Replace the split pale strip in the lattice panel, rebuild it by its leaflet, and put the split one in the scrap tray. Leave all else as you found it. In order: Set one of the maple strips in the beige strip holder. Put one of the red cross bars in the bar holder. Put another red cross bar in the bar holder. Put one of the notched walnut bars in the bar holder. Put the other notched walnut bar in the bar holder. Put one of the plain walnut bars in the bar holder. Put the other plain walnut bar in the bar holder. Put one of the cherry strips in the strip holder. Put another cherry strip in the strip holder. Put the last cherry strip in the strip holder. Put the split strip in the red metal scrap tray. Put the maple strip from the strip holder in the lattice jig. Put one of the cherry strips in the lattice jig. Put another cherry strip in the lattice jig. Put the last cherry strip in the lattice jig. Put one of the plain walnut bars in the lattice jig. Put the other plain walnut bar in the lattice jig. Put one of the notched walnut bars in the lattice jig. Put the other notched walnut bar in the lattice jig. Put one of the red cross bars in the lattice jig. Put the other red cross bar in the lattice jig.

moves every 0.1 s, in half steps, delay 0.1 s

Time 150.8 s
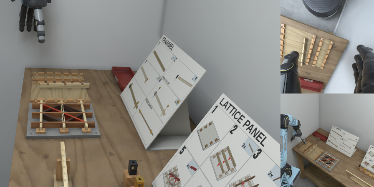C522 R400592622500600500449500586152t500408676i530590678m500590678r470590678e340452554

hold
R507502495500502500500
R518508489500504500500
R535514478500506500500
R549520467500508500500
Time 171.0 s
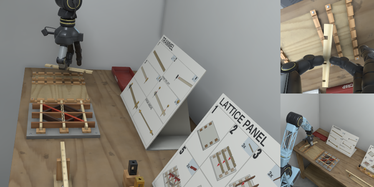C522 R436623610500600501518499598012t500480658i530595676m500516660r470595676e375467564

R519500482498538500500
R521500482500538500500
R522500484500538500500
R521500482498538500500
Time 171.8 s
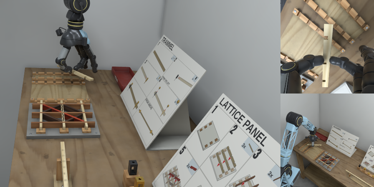C522 R444623603499600500566500575012t500480658i530595676m500516660r470595676e376469566

R521500482498538500500
R519500482498538500500
R521500482500538500500
R521500482500538500500
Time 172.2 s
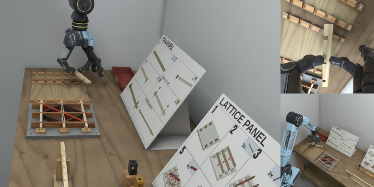C522 R450623599499600500587501550012t500480658i530595676m500516660r470595676e377470568

R519500482498538500500
R518512485498534500500
R514536489500526500500
R511550492500516500500
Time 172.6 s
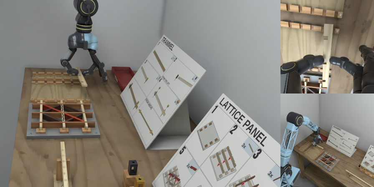C522 R453625596498600499596502529012t500480658i530595676m500516660r470595676e379471570

R503546495
R500528500500502498500
hold
hold
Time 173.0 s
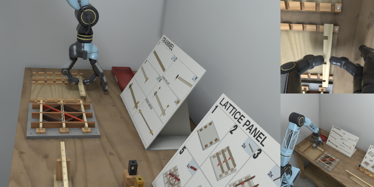C522 R454633595498600499597502523012t500480658i530595676m500516660r470595676e384476572

R500500498
hold
R500500500i500508496r500508496
hold
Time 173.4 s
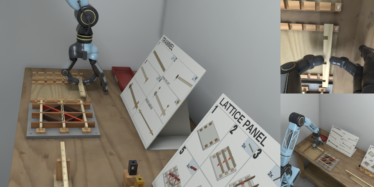C522 R454633595498600499597502524012t500480658i530595676m500516660r470595676e384476572

Ri500508496r500508496
Ri500507496r500507496
Ri500507496r500507496
Ri500507495r500507496
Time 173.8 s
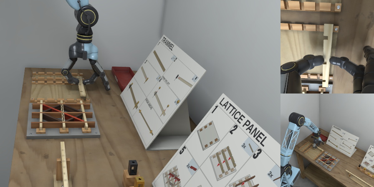C522 R454633595498600499597502524012t500480658i530605671m500516660r470605671e384476572

Ri500507495r500507495
Ri500507495r500507495
hold
hold
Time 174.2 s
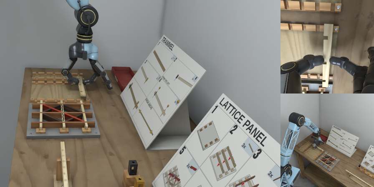C522 R454633595498600499597502524012t500480658i530614665m500516660r470613665e384476572

R498508500
R496518501
R498522500
R498520500
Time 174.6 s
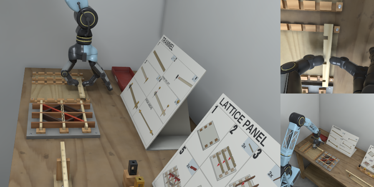C522 R454636595498600499597502524012t500480658i530615664m500516660r470615664e385477573

R500512500
hold
hold
Rt500506497i500505496m500491496r500505496
Rt500502499i500502499m500497499r500502499
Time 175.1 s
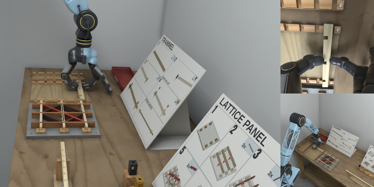C522 R454638595498600499597502524012t500480658i530615664m500515660r470615664e386478573

Rt500499500i500499501m500501500r500499501
Rr500497502
Rt500499500
Rt500498500m500502500
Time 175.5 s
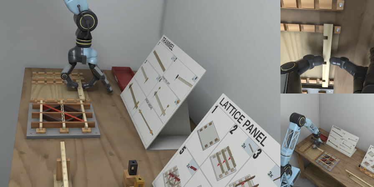C522 R454638595498600499597502524013t500479658i530616664m500516660r470615664e386478573

Rt500496500m500504500
Rm500503500
Rt500499500i500504497m500503500r500504497
Rt500501500i500507495m500501500r500506496
R500498500i500507494r500506496
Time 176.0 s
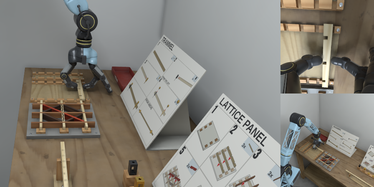C522 R454638595498600499597502524020t500476658i530617663m500520660r470617663e386478573

R500486500i500505496r500506496
R500472500i500503497r500504497
R500464500i500502498
R500468500
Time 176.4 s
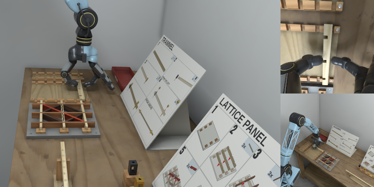C522 R454634595498600499597502524019t500477658i530623658m500520660r470624657e383475572

R500480500i500504496
Ri500505496
R500500500
hold
